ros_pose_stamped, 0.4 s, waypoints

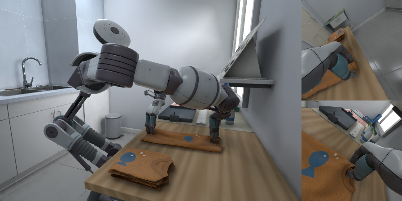R 743 -365 22, 2 2 -100, 28 96 2, 34, tips 22 35 153, 29 92 155, 6 86 155. L 436 -260 21, -1 -1 -100, 28 96 -1, 35, tips 22 -34 153, 30 -93 154, 6 -87 154. Base. Camera 430 -1160 358, 0 98 -19, 100 1 1
right_pose: {position: {x: 0.7427, y: -0.3652, z: 0.0216}, orientation: {x: 0.144, y: 0.990, z: 0.010, w: 0.007}}
right_gripper: {position: 0.0339}
right_thumb: {thumb_x: 0.0217, thumb_y: 0.0346, thumb_z: 0.1530}
right_index: {index_x: 0.0293, index_y: 0.0917, index_z: 0.1547}
right_middle: {middle_x: 0.0061, middle_y: 0.0861, middle_z: 0.1546}
left_pose: {position: {x: 0.4357, y: -0.2599, z: 0.0212}, orientation: {x: -0.143, y: -0.990, z: 0.006, w: 0.003}}
left_gripper: {position: 0.0351}
left_thumb: {thumb_x: 0.0216, thumb_y: -0.0345, thumb_z: 0.1529}
left_index: {index_x: 0.0298, index_y: -0.0928, index_z: 0.1542}
left_middle: {middle_x: 0.0058, middle_y: -0.0873, middle_z: 0.1545}
base: {forward: 0.0000, left: 0.0000, turn_left: 0.000}

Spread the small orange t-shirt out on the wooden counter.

right_pose: {position: {x: 0.7438, y: -0.3625, z: 0.0216}, orientation: {x: 0.144, y: 0.990, z: 0.010, w: 0.007}}
right_gripper: {position: 0.0554}
right_thumb: {thumb_x: 0.0216, thumb_y: 0.0206, thumb_z: 0.1530}
right_index: {index_x: 0.0295, index_y: 0.0958, index_z: 0.1547}
right_middle: {middle_x: 0.0061, middle_y: 0.0963, middle_z: 0.1546}
left_pose: {position: {x: 0.4358, y: -0.2597, z: 0.0202}, orientation: {x: -0.143, y: -0.990, z: 0.005, w: 0.003}}
left_gripper: {position: 0.0363}
left_thumb: {thumb_x: 0.0216, thumb_y: -0.0335, thumb_z: 0.1529}
left_index: {index_x: 0.0298, index_y: -0.0938, index_z: 0.1542}
left_middle: {middle_x: 0.0057, middle_y: -0.0874, middle_z: 0.1541}
